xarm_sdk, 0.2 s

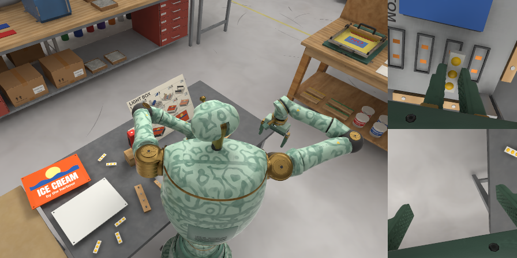R 316 -309 312, -1 0 -100, 65 76 0, 110. L 381 70 54, -1 0 -100, 72 69 0, 17. Base. Camera -571 113 1305, 68 -3 -73, 1 -100 5
right.set_servo_cartesian([316.2, -308.5, 311.6, -179.8, -0.2, 139.6])
right.set_gripper_position(850)
left.set_servo_cartesian([381.2, 69.9, 53.9, -180.0, -0.4, 134.0])
left.set_gripper_position(131)
base.move(0.0, 0.0, 0.0)

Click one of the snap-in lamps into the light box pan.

right.set_servo_cartesian([316.1, -307.9, 311.8, -179.7, -0.2, 139.6])
left.set_servo_cartesian([379.6, 68.4, 48.9, -179.8, -0.1, 134.4])
left.set_gripper_position(3)
